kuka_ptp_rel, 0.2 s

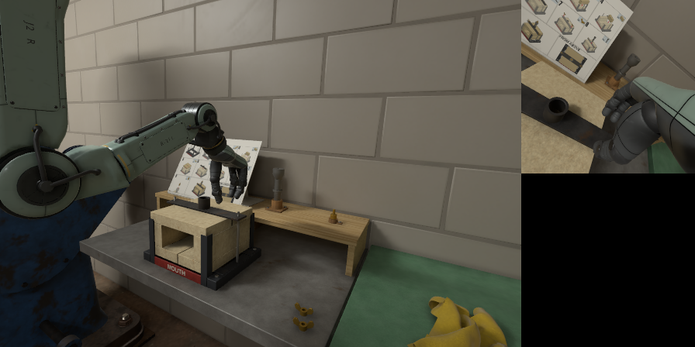R joints -11 -10 124 1 -75 0, 495 106 1017, 4 2 -100, 98 20 4, 48, tips 19 23 149, 31 90 150, 8 89 150, -14 48 77. Torso joints 824. Base. Camera 27 -512 1222, 69 70 -17, 72 -70 4

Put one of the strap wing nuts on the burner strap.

PTP_REL {A1 8.47, A2 -0.90, A3 -1.86, A4 5.02, A5 2.43, A6 -7.09}
SET_middle({middle_x 1.0, middle_y -0.4, middle_z 0.0})
